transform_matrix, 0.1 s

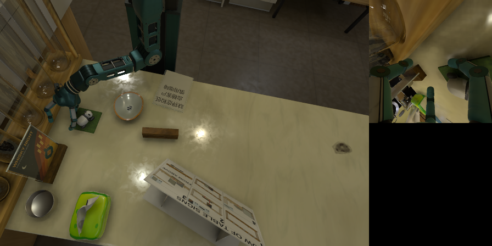R 388 -311 796, 58 -20 -79, -19 91 -37, 83, tips 0 -50 152, 43 25 152, -43 25 152. Base. Camera 709 154 1673, -41 5 -91, -11 99 10
matrix: -0.789 -0.191 0.584 0.388 -0.369 0.908 -0.201 -0.311 -0.492 -0.374 -0.786 0.796; gripper: 0.083; thumb: 0.000 -0.050 0.152; index: 0.043 0.025 0.152; middle: -0.043 0.025 0.152
base: 0.000 0.000 0.000

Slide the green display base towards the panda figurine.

matrix: -0.789 -0.191 0.584 0.389 -0.368 0.908 -0.200 -0.296 -0.492 -0.373 -0.787 0.796; gripper: 0.084; index: 0.044 0.025 0.152
